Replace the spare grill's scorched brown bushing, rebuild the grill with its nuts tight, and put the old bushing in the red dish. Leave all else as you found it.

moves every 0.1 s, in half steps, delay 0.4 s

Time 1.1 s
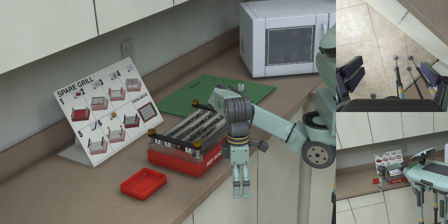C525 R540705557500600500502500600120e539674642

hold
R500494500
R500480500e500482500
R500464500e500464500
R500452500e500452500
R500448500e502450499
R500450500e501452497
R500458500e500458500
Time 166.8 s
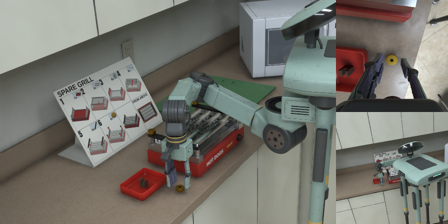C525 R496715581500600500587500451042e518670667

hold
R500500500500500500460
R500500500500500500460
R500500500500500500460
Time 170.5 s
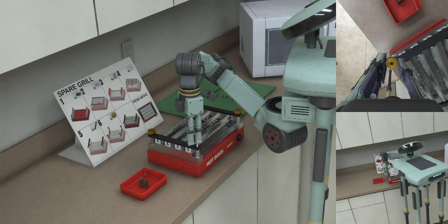C525 R510684601499600499446500584026e537659680

hold
hold
R500506500
R500512500
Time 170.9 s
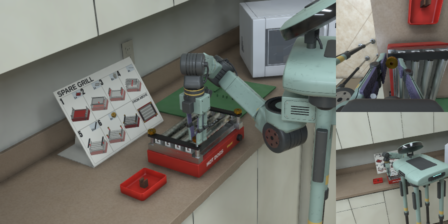C525 R512686603500600500422500562026e538661681

R500518500
R500516500499506498500
R500510500499546498500
R500504500500588500500e552444506
R500502500500612500500
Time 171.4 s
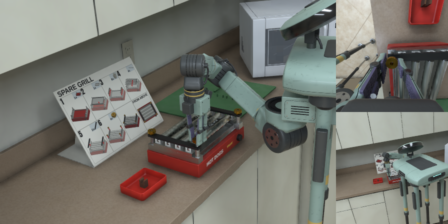C525 R512688603500600500422500562026e538662682

R500502500500618500500e554442498
R500502500500620500500e527474500
R500502500500618500500e504498501
R500502500500618500500e504498501
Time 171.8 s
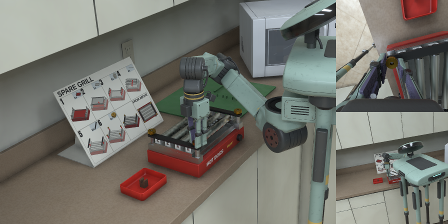C525 R512689603500600500452500588026e546654682

R500502500500620500500e504496501
R500502500500620500500e500500500
R500502500500618500500e494506502
R500502500500620500500e500500500
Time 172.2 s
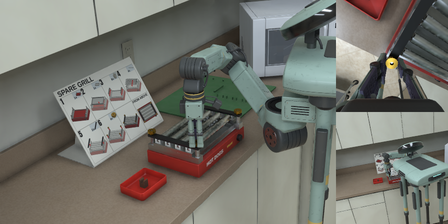C525 R512689603500600500533500594026e549650682

R500502500500618500500e502498499
R500502500500618500500e500500500
R500502500500616500500e496504499
R499502498500618500500e496504499
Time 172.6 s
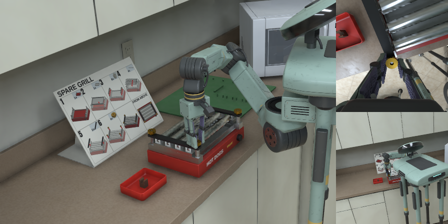C525 R512689603500600500596500528026e549650682

R499502498500620500500e500498500
R499502498500620500500e500498500
R498502501500620500500e498502501
R498502501500618500500e494508502
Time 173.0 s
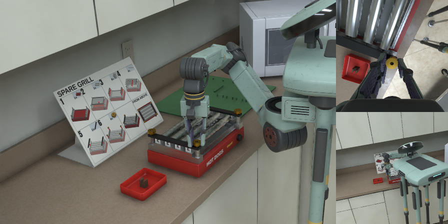C525 R512689603500600500590500457026e549650682

R498502501500618500500e502498499
R498502501500616500500e504496501
R498502501500620500500e500500500
R498502501500622500500e496506501
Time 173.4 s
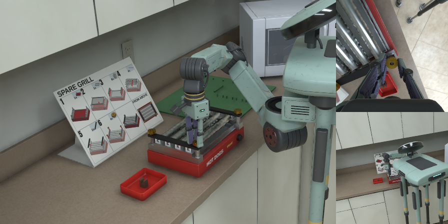C525 R512689603500600500528500404026e549650682

R498500501500620500500e501502502
R498500501500616500500e504498501
R498502501500610500515e520478498
R498502501500572500510
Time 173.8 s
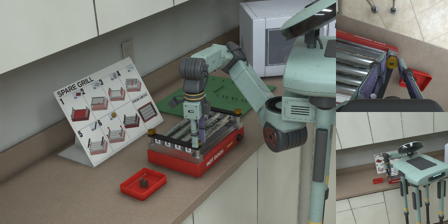C525 R512689603500600500447500415026e549650682

hold
hold
hold
hold
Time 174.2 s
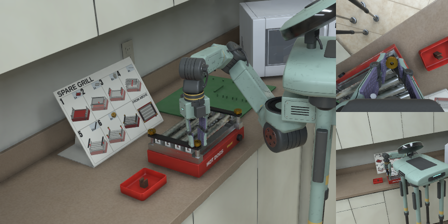C525 R512690603500600500403500477029e552646681

R500498500500454500500
R500498500500408500500e444562509
R500500500500384500500
R500502500500384500500e448560502
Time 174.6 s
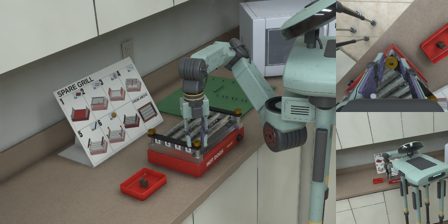C525 R512690603500600500402500482036e553646681

R502502499500382500500e477526499
R502500499500380500500e498502501
R500500500500382500500e497500499
R500500500500380500500e498502501
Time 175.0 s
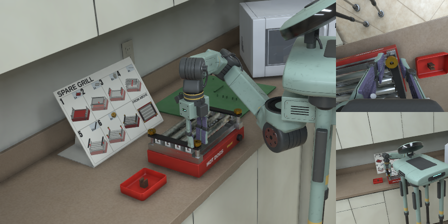C525 R512689603500600500437500422036e542659683

R500500500500380500500e502498499
R502500499501382502500e502498499
R500500500500384500500e498504501
R500500500500382500500e501500502
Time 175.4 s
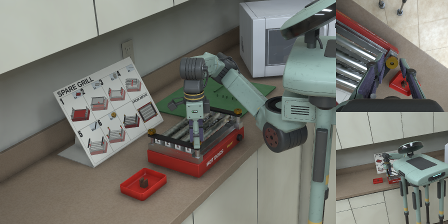C525 R512690603500600500517500401036e541660683

R500500500500382500500e504496501
R500500500500380500500e503498501
R501500502500382500500e501502502
R499500503500382500500e504496501
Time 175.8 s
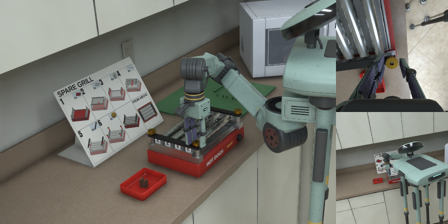C525 R512690603500600500584500446036e541660682

R500500500500384500500e498504501
R500500500500380500500e496506499
R498500501500382500500e500500500
R498500501500382500500e500498500
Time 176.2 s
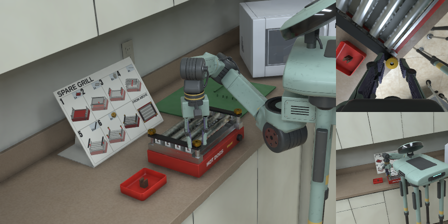C525 R512690603500600500597500526036e541659683

R500500500500380500500e500500500
R500500500500382500500e502498499
R500500500500384500500e504496499
R500500500500390500500e497502499
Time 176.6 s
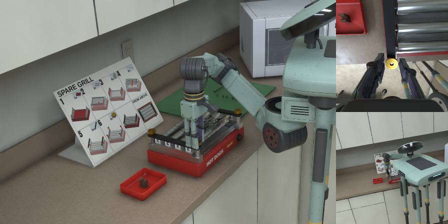C525 R512689603500600500535500594036e541660683

R500500500500428500500e496504499
hold
hold
R500500500500500500464
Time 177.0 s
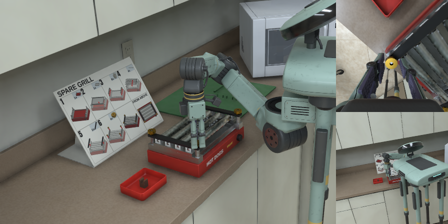C525 R512689603500600500466500594036e541660683

hold
hold
hold
hold
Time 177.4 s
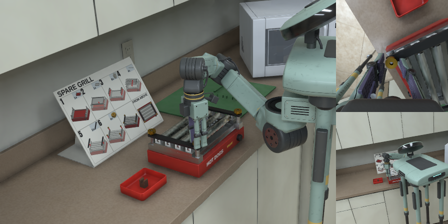C525 R512689603500600500454500589035e540660683

hold
hold
hold
R500500500500508500500
